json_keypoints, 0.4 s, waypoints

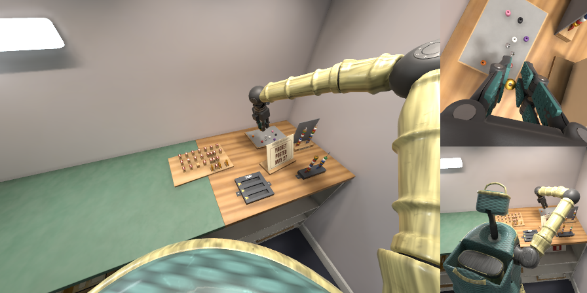R 891 -145 159, 26 -31 -91, -78 -63 0, 19. Base. Camera 133 11 668, 73 10 -68, 14 -99 0
{"arm": {"points": [859.8, -107.2, 269.0, 906.0, -132.8, 159.4, 875.7, -157.3, 159.3]}, "base": [0.0, 0.0, 0.000]}

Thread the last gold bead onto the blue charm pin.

{"arm": {"points": [833.5, -159.8, 341.3, 881.1, -179.8, 231.5, 856.4, -206.4, 231.6]}}
